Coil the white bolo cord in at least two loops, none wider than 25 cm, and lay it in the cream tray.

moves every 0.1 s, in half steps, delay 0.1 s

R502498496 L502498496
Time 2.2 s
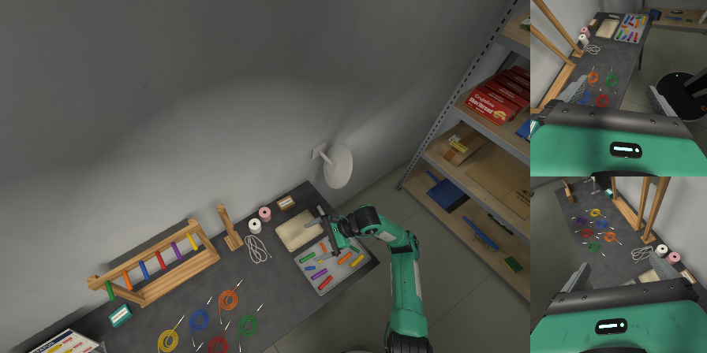C557 R522749339422561488479493598110e619791351 L455751227535561570572530437110e471774122

R502496496 L502496496
R502488496e500490500 L501490498e499492502
R503478499e500480500 L503480499e499482502
R503470499e500472500 L503472497e499474502
R503464497e500466500 L503464497e499466502
R502456496e500458500 L502456496e498460504
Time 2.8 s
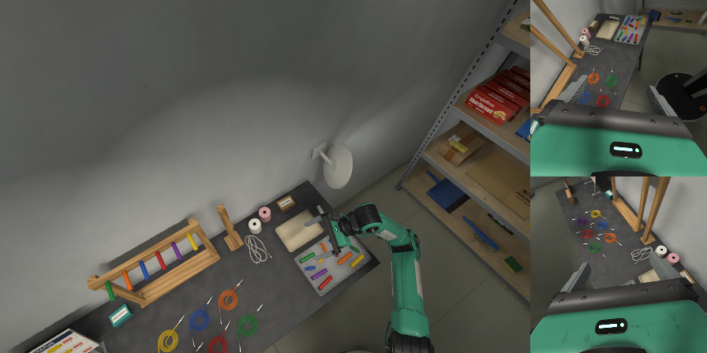C557 R522744339422561488479493598110e619785352 L455747227535562570572530437110e471768122

R502448496e499450502 L502448496e500454504
R502446496e499448502 L502446496e500452504
R503450497e499452502 L503450499e498454504
R503456499e499456502 L503456499e498458504
R501464498e500464500 L502464496e499466502
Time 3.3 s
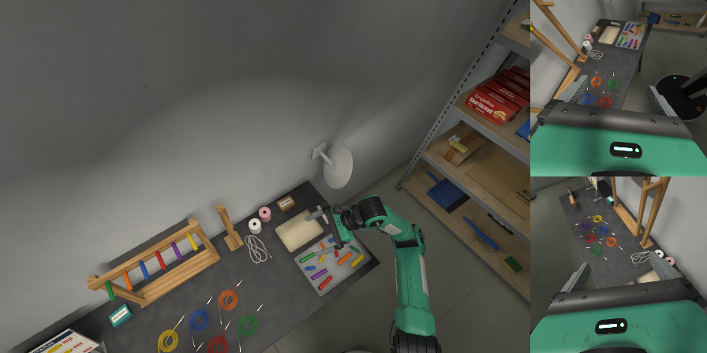C557 R522729339422561488479493598110e618772352 L456732227535562570572530437110e471755122

R502462496e500464500 L502464496e499466502
R502460496e500462500 L502462496e499464502
R502458496e500458500 L503458497e499460502
R502454496e500456500 L503456497e498458504
R503452497e500454500 L502454496e500456504
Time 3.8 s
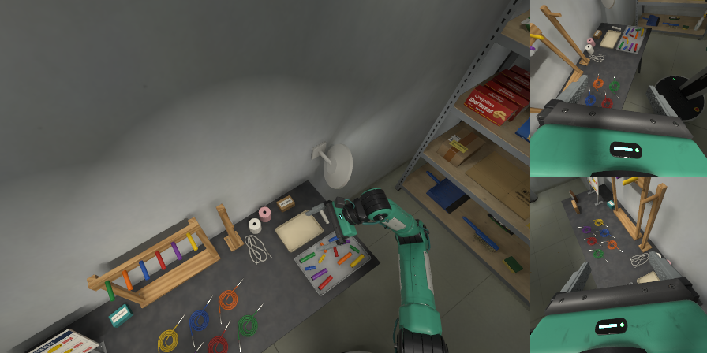C557 R522720339422561488479493598110e618762352 L456723227535562570572530437110e471744122

R503454497e500454500 L502454496e498456504
R502458496e500458500 L501458498e499460502
R502456496e500458500 L501458498e499458502
R502456496e500456500 L503456497e499458502
R502456496e500456500 L503456497e499458502
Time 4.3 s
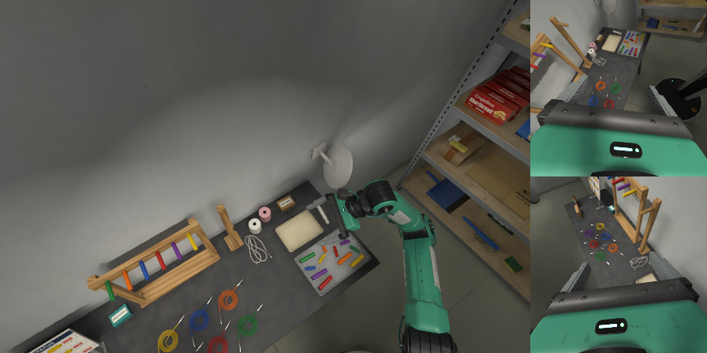C557 R522708339422561488479493598110e618750352 L455711227535562570572530437110e471732122

R503454497e500456500 L502456496e499458502
R503452497e500454500 L502454496e498456504
R502454496e500454500 L502454496e498456504
R501456498e500456500 L503456497e499458502
R501454498e500456500 L503456497e499458502
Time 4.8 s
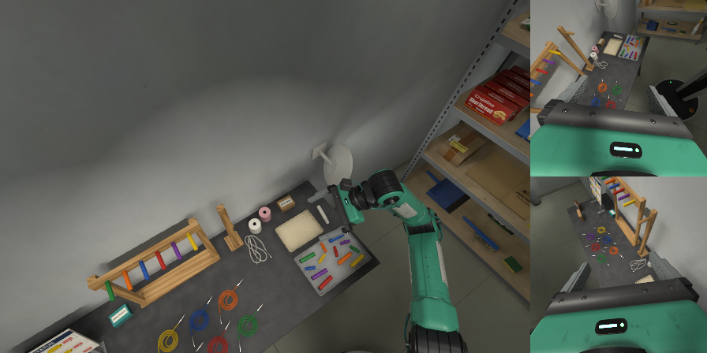C557 R522696339422561488479493598110e618737352 L455698227535562570572530437110e471720122

R503454497e500456500 L502456496e499458502
R503454497e500456500 L502454496e498456504
R502458496e502458501 L503456497e499458502
R502464496e502462501 L503464497e499466502
R502472496e501472498 L502474496e499474502
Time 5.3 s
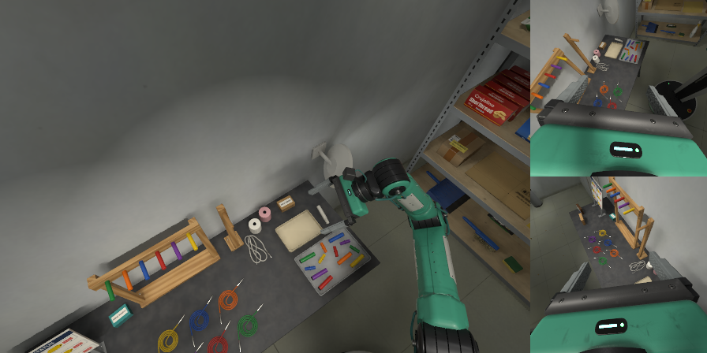C557 R522684339422561488479493598110e618726352 L456687227535562570572530437110e471709122

R502480496e502480496 L502480496e500480500
R503490497
hold
R502496496
hold
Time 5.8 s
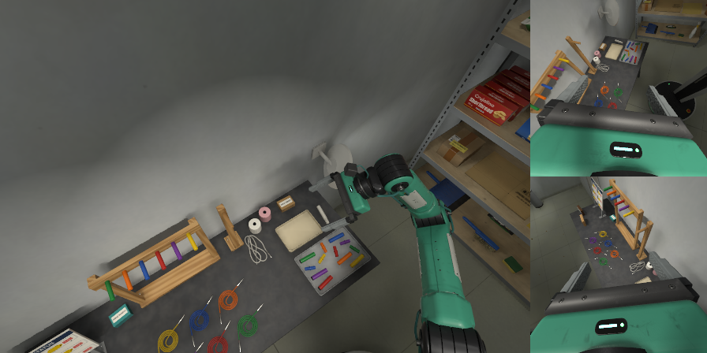C557 R522681339422561488479493598110e619724351 L455684227535562570572530437110e471706122

hold
R500510496500502500460
R496530498501506498460
R491550500499512497460
R486568502497516497460
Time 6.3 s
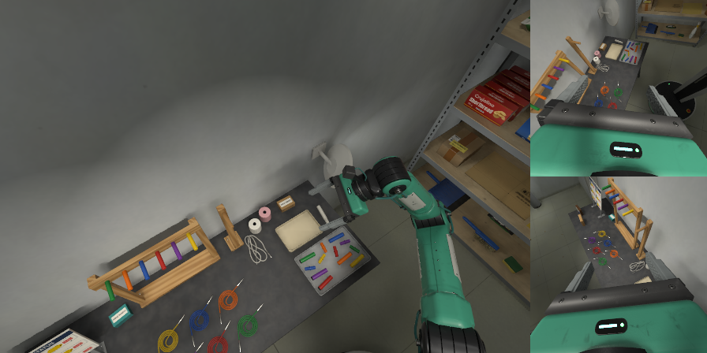C557 R520688339422562491484493598069e620728350 L455684227535562570572530437110e471706122

R483588503497518497460
R481604502496520494471e531542477
R479610503496522494500e533534476
R479610503498524495500e531530477
R479612503498524495500
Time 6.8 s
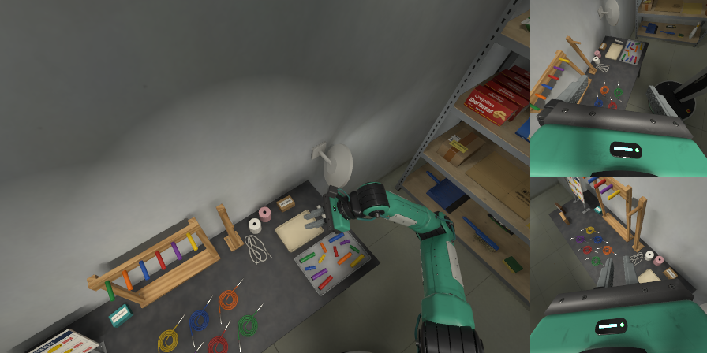C557 R514714341424565503501497600019e628740343 L455684227535562570572530437110e471706122

R479614503496524494500
R479614503496524494500
R479612503497524492500
R480612504497524492500e501500498
R480612504498524495500e496502500
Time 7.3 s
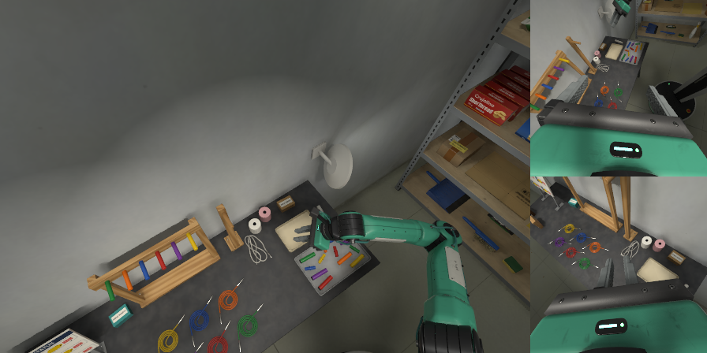C557 R507749343432571519526500597019e632744339 L455684227535562570572530437110e471706122

R479614503498524495500
R479614503496524494500
R478614505496524494500
R479610503496524494500
R479610503496524494500
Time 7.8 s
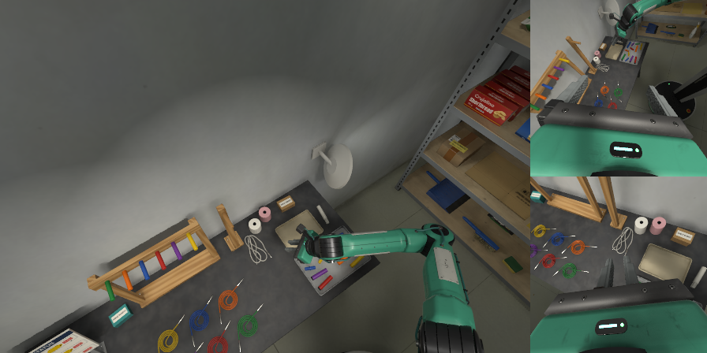C557 R501779345440574530545501589019e625752337 L455684227535562570572530437110e471706122

R479612503498522495500
R479614502498522495500
R479610503496522494500
R474606508496520494500e449554463
R470602513497516497500e442506506
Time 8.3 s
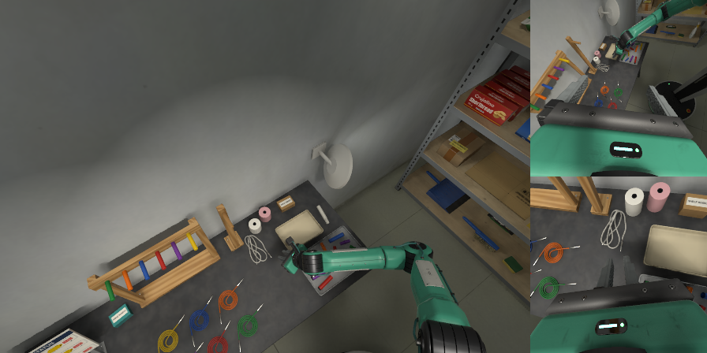C557 R494810347452579539563500578019e613770327 L455684227535562570572530437110e471706122

R468590521499510497500e443476533
R471572529501506498500e445478529
R475556526e454490514
R479540521e465498504
R486528516e474502499
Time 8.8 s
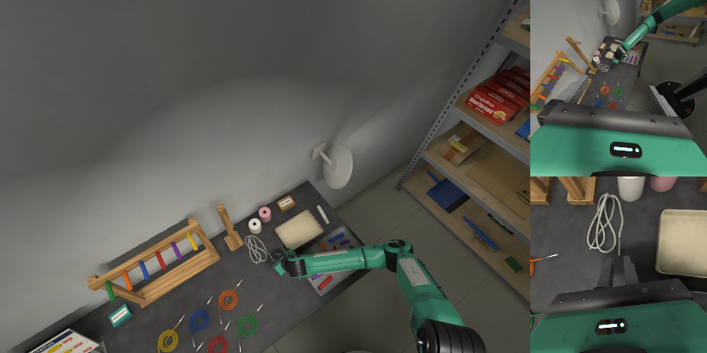C557 R486832354456580542569499573019e600766332 L455684227535562570572530437110e471706122

R491518509e479504497
R496508505
hold
hold
hold
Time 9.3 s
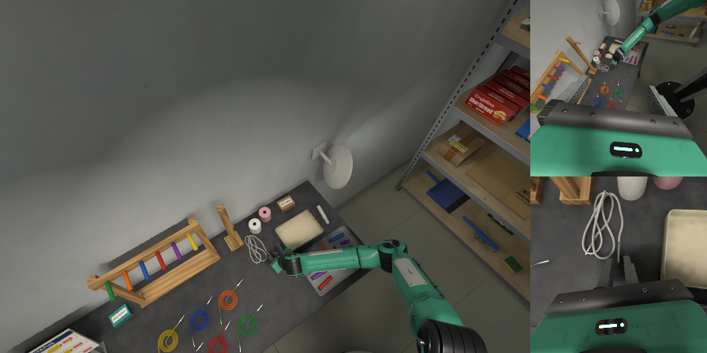C557 R484836356456580542569500573019e598767332 L455684227535562570572530437110e471706122

hold
hold
R502496496
hold
R503496497
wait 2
R501496498500500500496
R497498501
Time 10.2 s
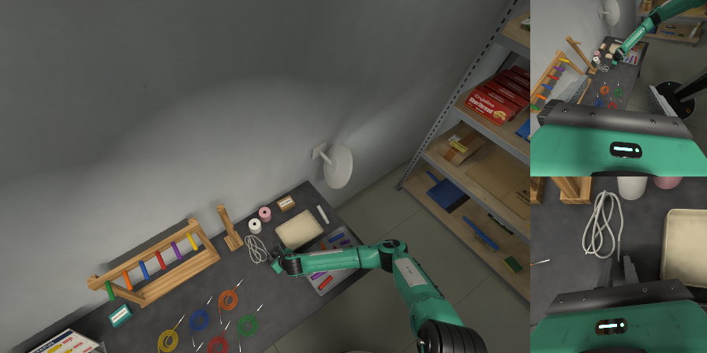C557 R484836356456580542569500573016e598767332 L455684227535562570572530437110e471706122

R496500505
R495502506
R496502505
R496502505
R496502505
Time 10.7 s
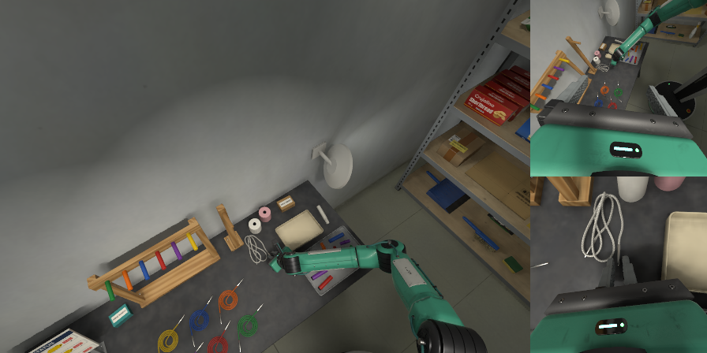C557 R482837358456580541569500573015e596767332 L455684227535562570572530437110e471706122

R496504505
R496504505
R496504505
R497504503
R497506503
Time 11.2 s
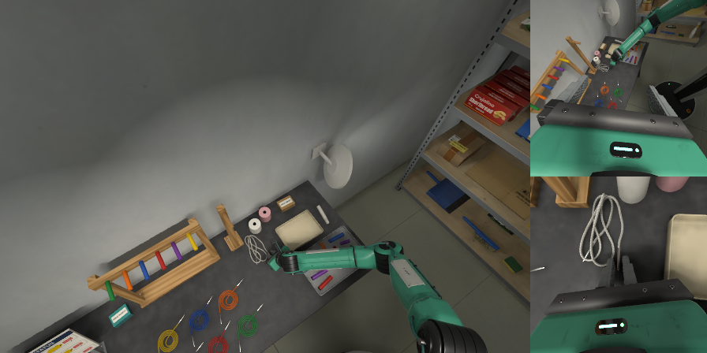C557 R480839359456580541569500573015e594768331 L455684227535562570572530437110e471706122

R499506502
R500504500
R501506498
R501506498
R501496498
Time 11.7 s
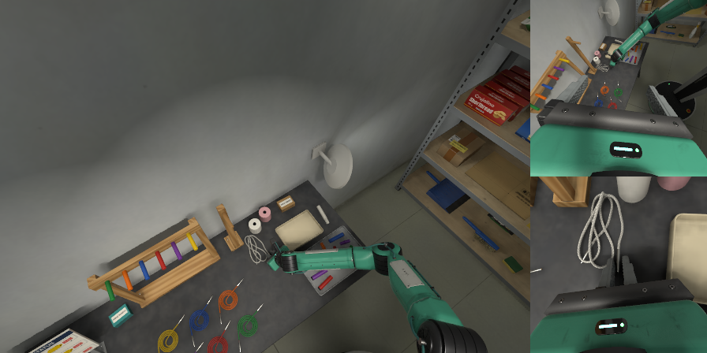C557 R480841360456580542569500573015e593769330 L456684226535562570572530437110e471706122

hold
R503498499
hold
hold
hold
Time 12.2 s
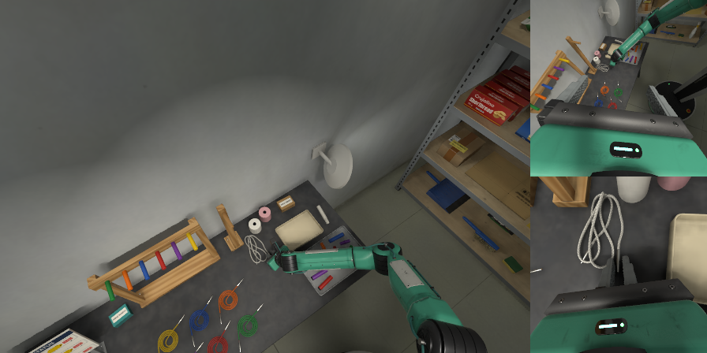C557 R480841360456580542569500573015e594769330 L455684227535562570572530437110e471706122

R501496498
hold
R497496501
R494496504
R493496506
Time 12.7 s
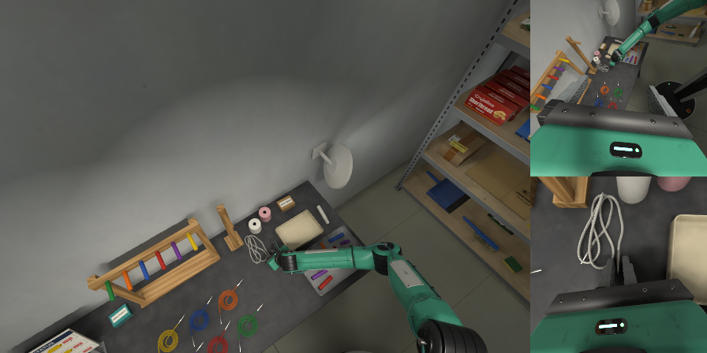C557 R479840361456580542569500573015e593769330 L455684227535562570572530437110e471706122

R496496505
R497496503
hold
hold
hold
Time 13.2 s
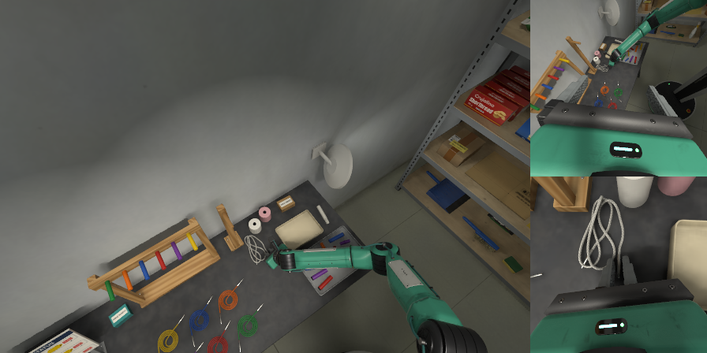C557 R478840362456580542569500573015e592769330 L455684227535562570572530437110e471706122

R502498496499500502485
hold
hold
R503496499
hold
hold
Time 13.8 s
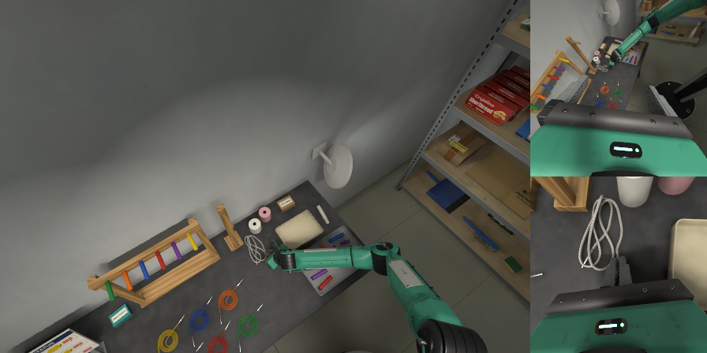C557 R478840362456580541569500573004e592769330 L455684227535562570572530437110e471706122

hold
R509482491
R517466482503498499500
R527448475503496497500
R528432473504494495500
R523410473510484487500
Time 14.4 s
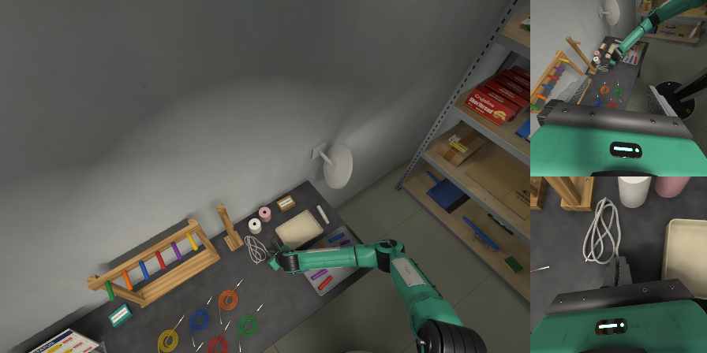C557 R482832357456580542567498574004e598764334 L455684227535562570572530437110e471706122

R514392475516472481500
R504386482521464474500
R497390488524460472500
R492388490524460472500
R492388490524460472500
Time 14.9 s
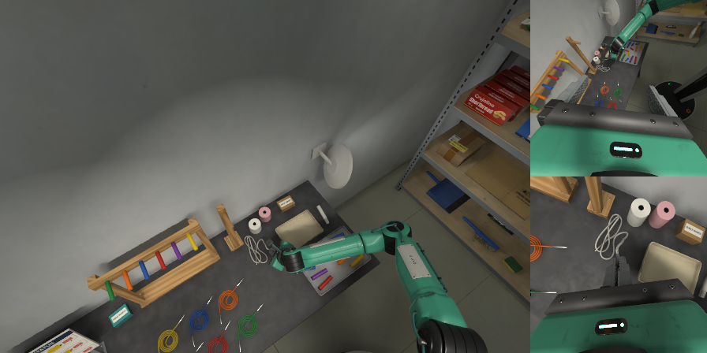C557 R484803352461581544539471587004e596746346 L455684227535562570572530437110e471706122

R493386490524458472500
R493386490526458472500
R492388488526460472500
R492388488524460472500
R493386492523460473500
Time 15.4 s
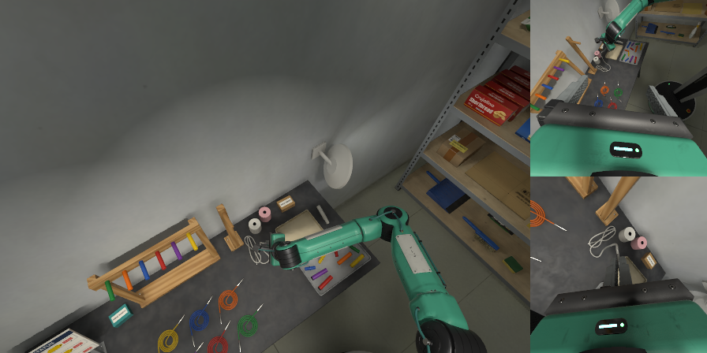C557 R482773350465580549494446584004e589734351 L455684227535562570572530437110e471706122

R494384493525460474500
R503384499523460473500
R512380508522460472500
R524380520520464476500
R531380528516466479500
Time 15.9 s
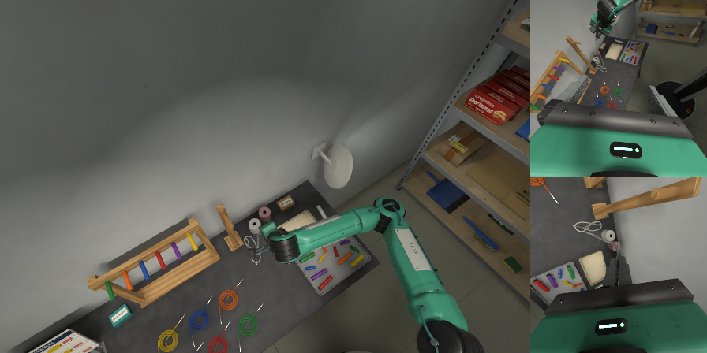C557 R483741350467578553450438560004e585722355 L455684227535562570572530437110e471706122

R535382529514468480500
R535384529514468480500
R534382531516468481500
R533384528516468481500
R536382528516468481500
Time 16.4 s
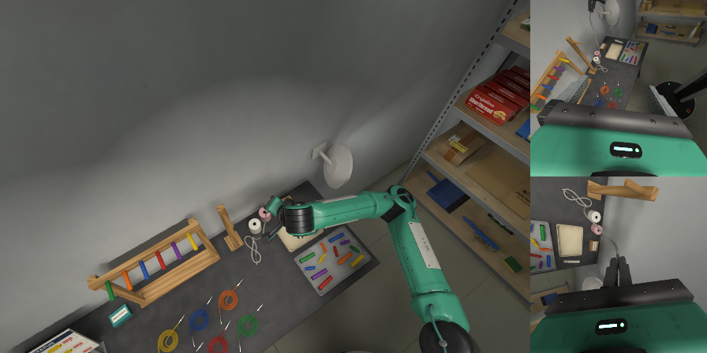C557 R493709359466577553424444532004e588710357 L455684227535562570572530437110e471706122

R536382528519468482500
R535382520528468493500
R534378511534466503500
R536378503539466511500
R535382496540468518500
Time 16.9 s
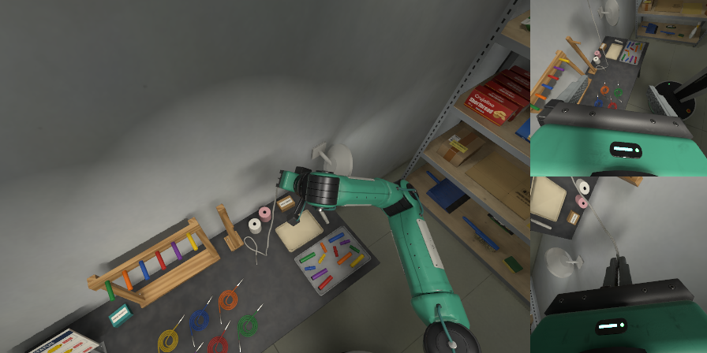C557 R502676365455567559415448493004e592702357 L455684227536562570572530437110e471706122

R534386494539468520500
R533386495540466518500
R532386493542466519500
R531386490541468521500
R534380489540468518500
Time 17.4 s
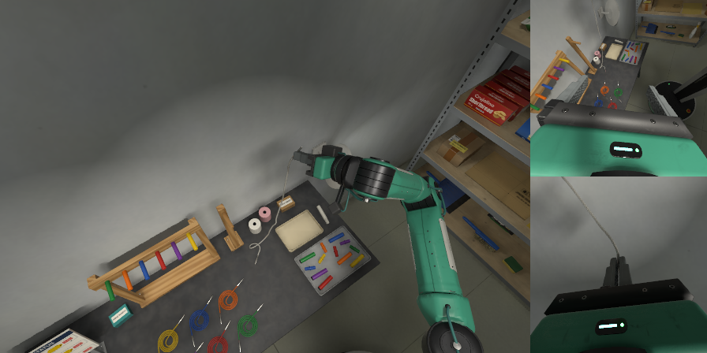C557 R512642364425529559436448444004e607697356 L455684227535562570572530437110e471706122

R531382490540474514500
R520392494537490506500e414502504
R506408496531508495500e359486501
R493414497526520486500e350460490
R491414496525532479500
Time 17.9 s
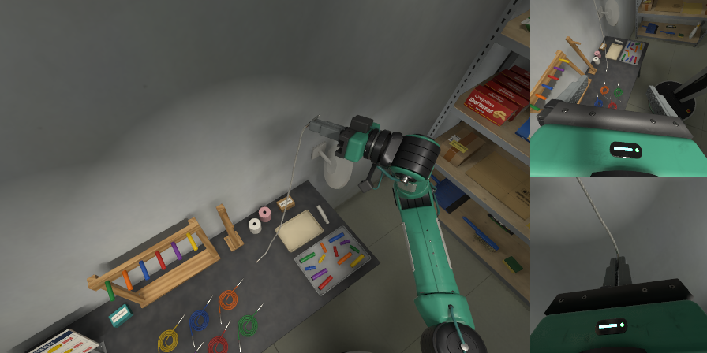C557 R517617363420512559441467426004e584693356 L455684227535562570572530437110e471706122

R489414499527540475500e403414471
R485418509529536471500e446416473
R478434525529528470500e479432479
R465456541527514471500e501450487
R458476549522504471500e512466492
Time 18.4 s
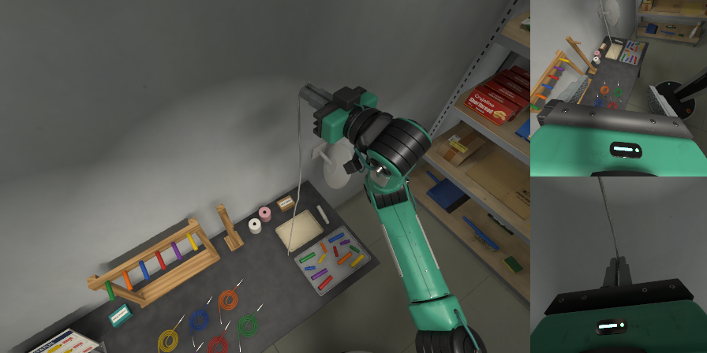C557 R511597368444512582418503443004e571672350 L456684226535561570572530437110e471706122

R459486545519500473500e513476495
R467490533516498479500e508484497
R477492522513498486500e503488497
R485494513509498491500e501494498
hold
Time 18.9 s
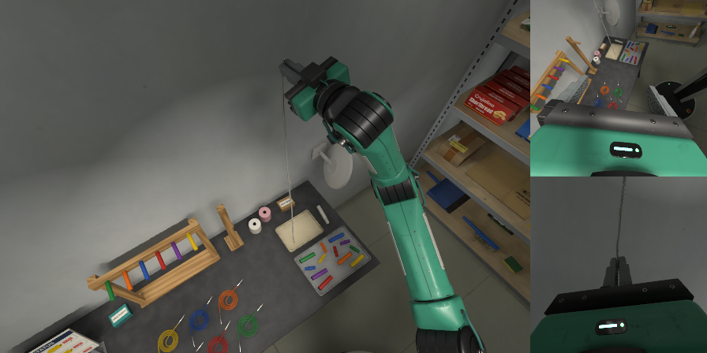C557 R502594379446512583422528445004e574668349 L455684227535562570572530437110e471706122

R501498498
hold
hold
hold
hold
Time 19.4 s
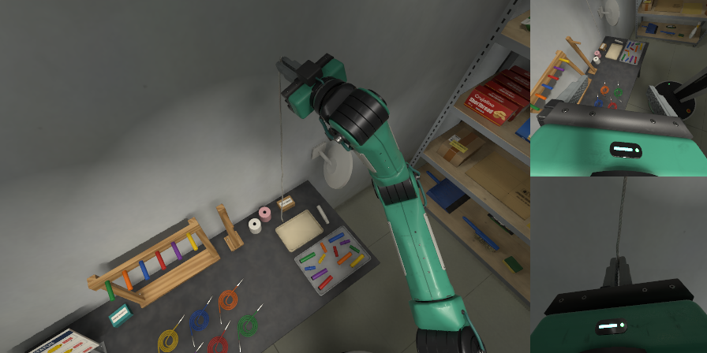C557 R501594380445512583422529445004e574668350 L455684227535562570572530437110e471706122

R503496493
R503496493
hold
hold
hold
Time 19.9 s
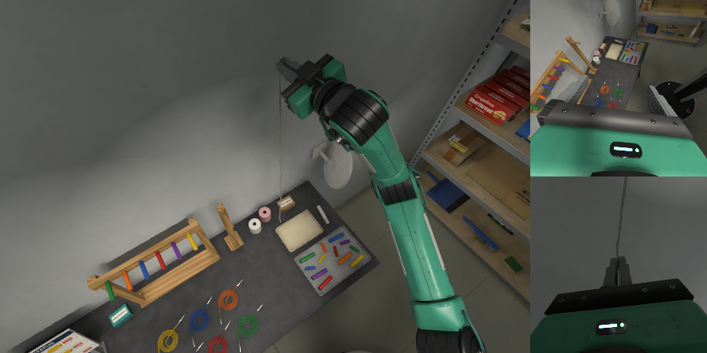C557 R501594379445512583422529445004e574668349 L455684227535562570572530437110e471706122

hold
hold
hold
hold
hold
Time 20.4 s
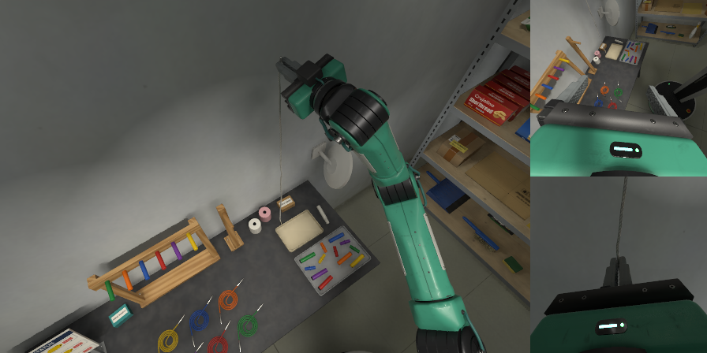C557 R501594379445512583422529445004e574668349 L455684227535562570572530437110e471706122

hold
hold
hold
hold
hold
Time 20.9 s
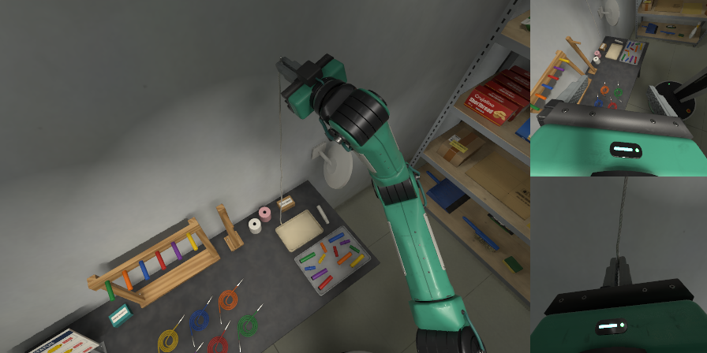C557 R501594379445512583422529445004e574668349 L455684227535562570572530437110e471706122

hold
hold
hold
hold
hold
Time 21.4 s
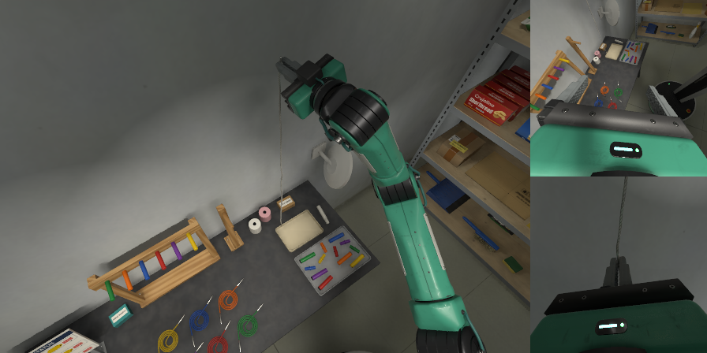C557 R501594379445512583422529445004e574668349 L455684227535562570572530437110e471706122

hold
hold
hold
hold
hold
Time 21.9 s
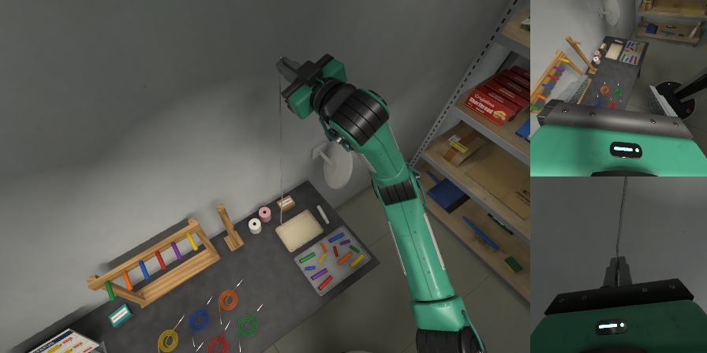C557 R501594379445512583422529445004e574668349 L455684227535562570572530437110e471706122

hold
hold
hold
hold
hold
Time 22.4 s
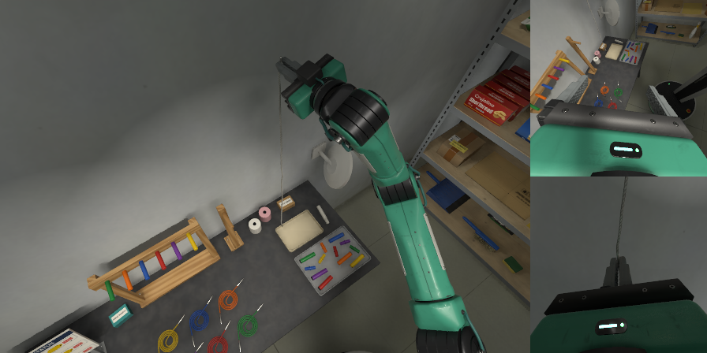C557 R501594379445512583422529445004e574668349 L455684227535562570572530437110e471706122

hold
hold
hold
hold
hold
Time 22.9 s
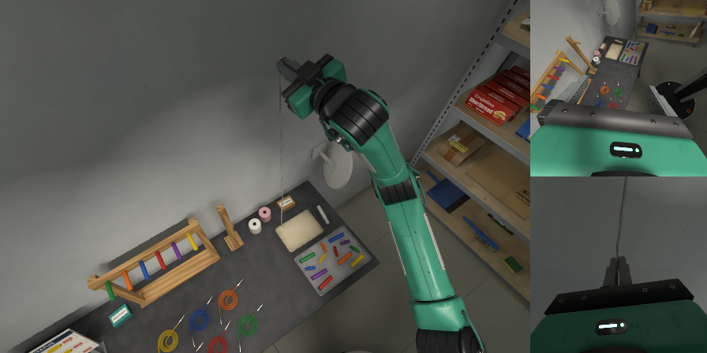C557 R501594379445512583422529445004e574668349 L455684227535562570572530437110e471706122

hold
hold
hold
hold
hold
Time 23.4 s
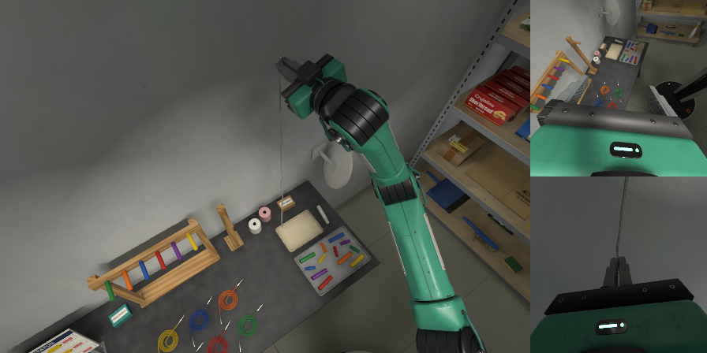C557 R501594379445512583422529445004e574668349 L455684227535562570572530437110e471706122

hold
hold
hold
hold
hold
R497518503498500499500e511508505
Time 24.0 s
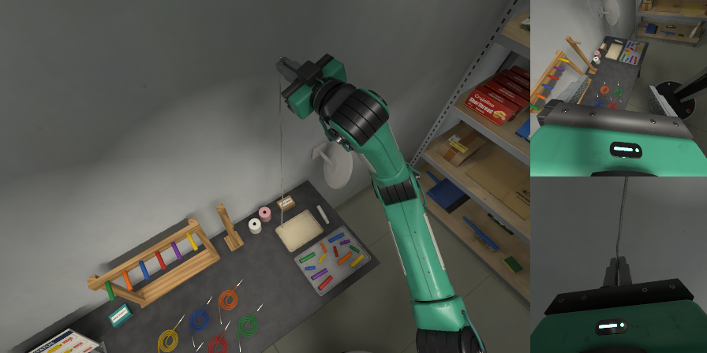C557 R501594379445512583422529445004e574668349 L455684227535562570572530437110e471706122

R495540515e525518512
R516540547498502499500e535526516
R540532576496506498500
R551526585496506498500
R547524579497506497500
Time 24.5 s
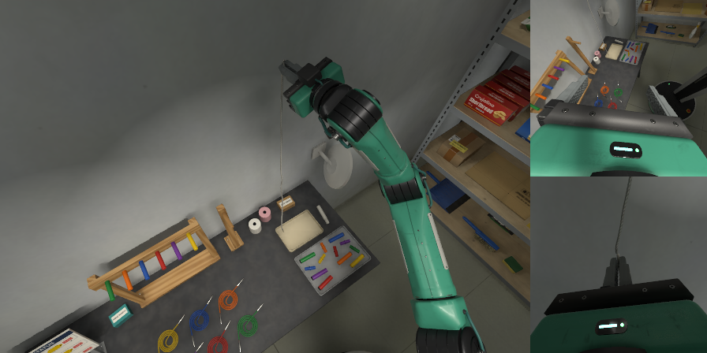C557 R506603392448515584421529446004e583674353 L455684227535562570572530437110e471706122

R541524569495506496500
R534524560495506497500
R531526552495506497500
R527526546496504498500
R525526540496502498500
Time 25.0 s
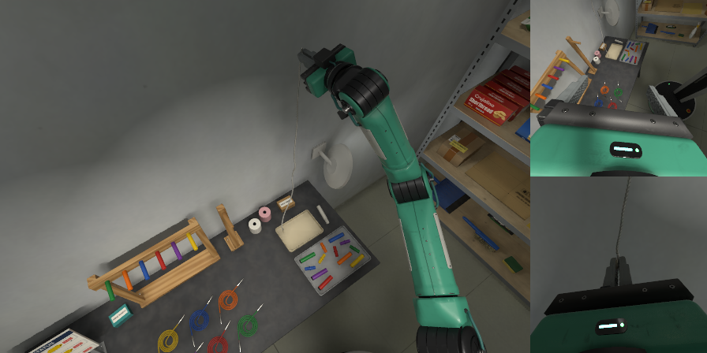C557 R515611411453520586419529449004e589679355 L455684227535562570572530437110e471706122

R522524532495502497500
R517526521495502497500
R516526508495502496500
R546528491495502496500
R580532475493504497500
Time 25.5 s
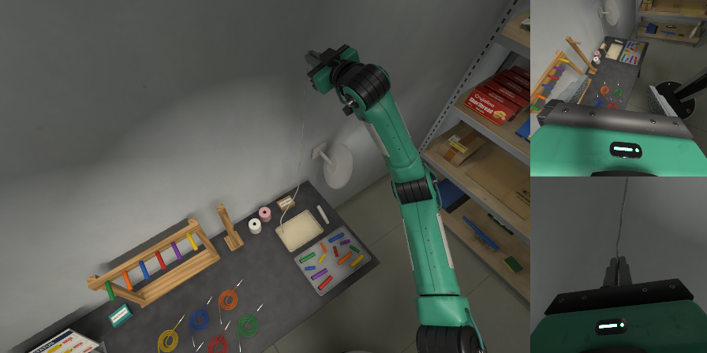C557 R523620417455526586419529449004e595684356 L455684227536562570572530437110e471706122

R594532459493504497500
R590532444493504497500
R576534431493504497500
R560534422489504499500
R547534414481510518500
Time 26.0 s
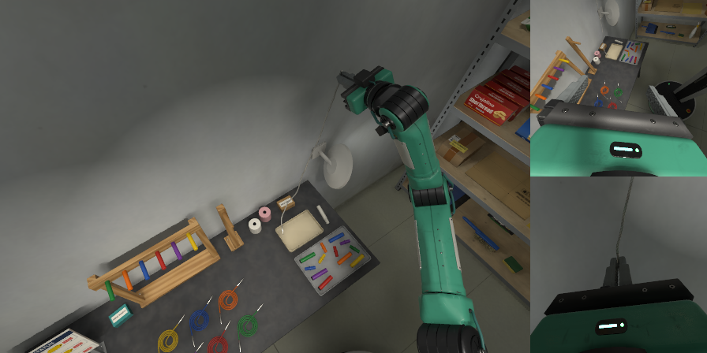C557 R543630404459532585418527450004e609694356 L456684227535562570572530437110e471706122

R538534408472516536500
R525534403467518542500
R511534404468516540500
R499526427475512530500
R491514454484506519500
